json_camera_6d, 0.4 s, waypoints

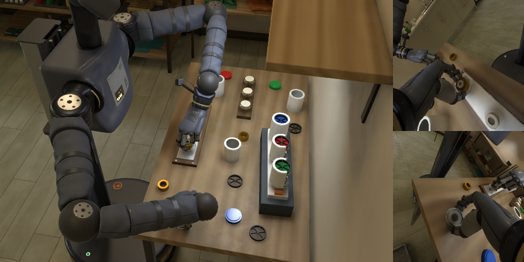R -44 269 1223, -1 69 72, -47 -64 61, 45, tips 15 14 124, 24 74 125, 6 74 125, -10 43 56, -22 42 51. L -28 36 1387, 0 70 71, 52 -61 60, 36, tips 15 -23 124, 24 -74 125, 5 -73 125, -9 -40 59, -22 -40 54. Base. Camera 1075, 0 -70 -71
{"right": {"position": [-0.044, 0.269, 1.223], "rotation": [-0.884, 0.329, -0.331, -0.467, -0.640, 0.611], "gripper": 0.045, "thumb": [0.015, 0.014, 0.124], "index": [0.024, 0.074, 0.125], "middle": [0.006, 0.074, 0.125], "ring": [-0.010, 0.043, 0.056], "little": [-0.022, 0.042, 0.051]}, "left": {"position": [-0.028, 0.036, 1.387], "rotation": [-0.857, -0.365, 0.364, 0.516, -0.614, 0.598], "gripper": 0.036, "thumb": [0.015, -0.023, 0.124], "index": [0.024, -0.074, 0.125], "middle": [0.005, -0.073, 0.125], "ring": [-0.009, -0.040, 0.059], "little": [-0.022, -0.040, 0.054]}, "base": [0.000, 0.000, 0.000]}

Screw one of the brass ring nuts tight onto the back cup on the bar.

{"right": {"position": [-0.044, 0.271, 1.224], "rotation": [-0.881, 0.335, -0.335, -0.474, -0.640, 0.605], "gripper": 0.030, "thumb": [0.016, 0.029, 0.122], "index": [0.023, 0.067, 0.124], "middle": [0.006, 0.068, 0.124], "ring": [-0.010, 0.042, 0.056], "little": [-0.021, 0.042, 0.051]}, "left": {"position": [-0.030, 0.036, 1.386], "rotation": [-1.000, 0.000, 0.000, 0.000, -0.712, 0.702], "gripper": 0.039, "thumb": [0.015, -0.019, 0.124], "index": [0.024, -0.074, 0.125], "middle": [0.006, -0.073, 0.125], "ring": [-0.009, -0.040, 0.061], "little": [-0.022, -0.040, 0.056]}, "base": [0.000, 0.000, 0.000]}
